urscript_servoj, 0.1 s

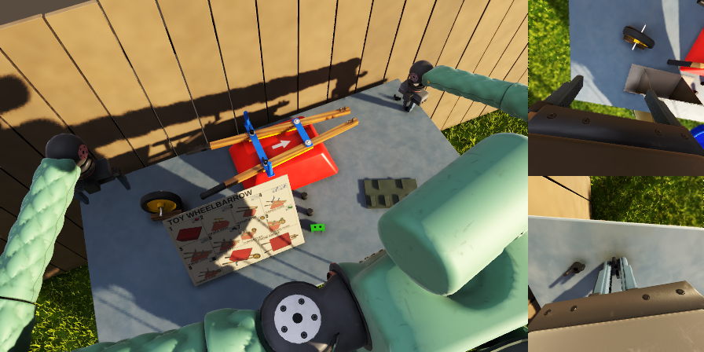R joints 54 57 -76 72 -104 68 -91, 801 -581 14, 0 0 -100, -95 -30 0, 16. L joints 86 85 -85 110 90 -92 25, 628 601 403, 0 0 -100, 0 -100 0, 110. Torso joints 792. Base. Camera -5 283 1303, 49 -11 -87, -35 -93 -8
servoj([0.9462, 0.9880, -1.3293, 1.2652, -1.8167, 1.1944, -1.5892]) # right
rq_move(219) # right
servoj([1.5095, 1.4892, -1.4773, 1.9282, 1.5745, -1.5985, 0.4387]) # left
rq_move(0) # left
set_torso([0.792])
set_base([0.000, 0.000, 0.0000])

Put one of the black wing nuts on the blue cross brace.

servoj([0.9569, 1.0009, -1.3254, 1.2886, -1.8153, 1.2116, -1.5802]) # right
rq_move(255) # right
set_base([0.000, 0.000, 0.0001])
